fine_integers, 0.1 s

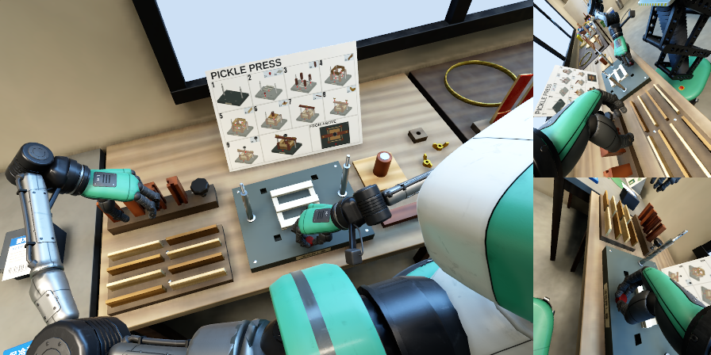R 312 114 45, 2 2 -100, 50 86 2, 6, tips 12 41 121, 23 57 123, 3 67 126, -10 43 56, -22 42 50. L 418 475 199, 0 1 -100, 2 100 1, 41, tips 15 -19 125, 24 -75 125, 7 -75 125, -10 -40 66, -21 -39 59. Base. Camera -9 238 796, 58 -7 -81, -25 -96 -10
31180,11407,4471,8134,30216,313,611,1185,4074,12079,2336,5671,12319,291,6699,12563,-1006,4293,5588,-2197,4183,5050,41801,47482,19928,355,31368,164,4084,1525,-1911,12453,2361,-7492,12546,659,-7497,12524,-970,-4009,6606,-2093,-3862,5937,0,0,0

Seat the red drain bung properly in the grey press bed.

31214,10890,2742,8302,30312,-40,0,2119,7531,9914,1990,4097,11631,459,3842,11174,-1018,4316,5578,-2127,4099,5126,41963,47492,19854,356,31385,161,4053,1525,-1976,12437,2369,-7419,12564,629,-7425,12521,-1025,-4014,6609,-2062,-3862,5940,0,-6,-1
